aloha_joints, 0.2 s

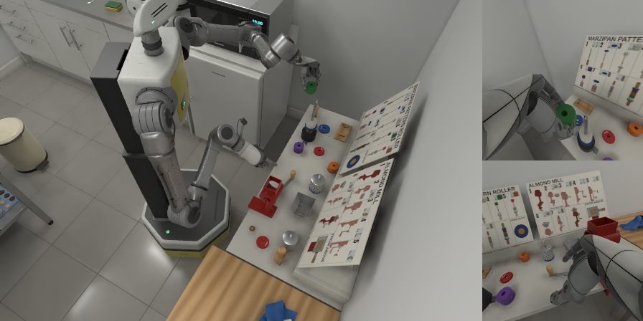R joints 10 29 -60 135 -31 -100 128, 474 -128 951, 56 39 -73, 57 -82 0, 48, tips 11 7 134, 16 94 136, 7 47 80, -11 43 71. L joints 50 46 -46 124 31 -100 109, 655 162 1101, 22 -32 -92, -82 -57 0, 28, tips 13 -18 134, 17 -75 136, 7 -48 68, -11 -47 60. Torso joints 799. Base. Camera 406 -941 2064, -3 58 -81, 100 5 -1
[0.879, 0.806, -0.809, 2.171, 0.537, -1.743, 1.904, 0.27, 0.013, -0.018, 0.134, 0.017, -0.075, 0.136, 0.007, -0.048, 0.068, -0.011, -0.047, 0.060, 0.168, 0.504, -1.040, 2.348, -0.542, -1.740, 2.230, 0.46, 0.011, 0.007, 0.134, 0.016, 0.094, 0.136, 0.007, 0.047, 0.080, -0.011, 0.043, 0.071, 0.799, 0.000, 0.000, 0.000]

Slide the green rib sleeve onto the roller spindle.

[0.910, 0.760, -0.831, 2.119, 0.524, -1.744, 1.904, 0.12, 0.014, -0.033, 0.132, 0.018, -0.060, 0.132, 0.007, -0.048, 0.068, -0.011, -0.047, 0.060, 0.168, 0.504, -1.039, 2.347, -0.541, -1.739, 2.230, 0.46, 0.011, 0.007, 0.134, 0.016, 0.094, 0.136, 0.006, 0.047, 0.079, -0.011, 0.043, 0.071, 0.799, 0.000, 0.000, 0.000]
